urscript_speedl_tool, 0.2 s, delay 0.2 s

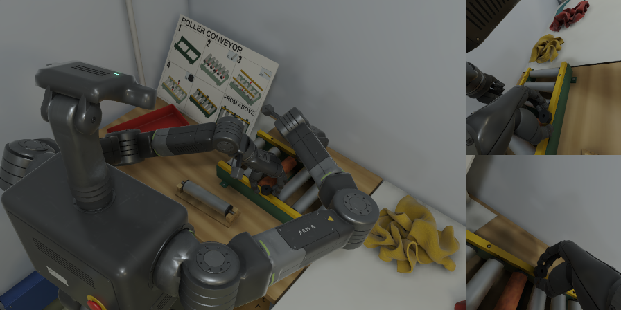R 223 945 887, 0 100 0, 73 0 69, 20, tips 15 29 124, 25 65 126, 5 62 125, -9 41 57, -21 40 52. L 101 946 757, 0 100 0, -100 0 -3, 32, tips 15 -23 124, 24 -70 126, 6 -70 125, -10 -40 66, -21 -39 59. Base. Camera 1026, 1 73 68, 100 -1 0

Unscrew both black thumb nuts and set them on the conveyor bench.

speedl(in_tool([-0.003, 0.001, -0.004, -0.02, -0.01, -1.45]), a=5) # right
rq_move(243) # right
set_thumb([0.001, 0.011, -0.005]) # right
set_index([0.000, -0.005, 0.000]) # right
set_middle([0.000, -0.006, 0.000]) # right
set_ring([0.001, 0.005, -0.001]) # right
set_little([-0.002, 0.005, -0.005]) # right
speedl(in_tool([-0.003, 0.000, 0.000, 0.01, 0.01, 1.47]), a=5) # left
rq_move(171) # left
set_thumb([0.000, 0.000, 0.000]) # left
set_index([0.000, 0.000, 0.000]) # left
set_middle([0.000, 0.000, 0.000]) # left
set_ring([0.000, 0.000, 0.000]) # left
set_little([0.000, 0.000, 0.000]) # left
set_base([0.000, 0.000, 0.00])
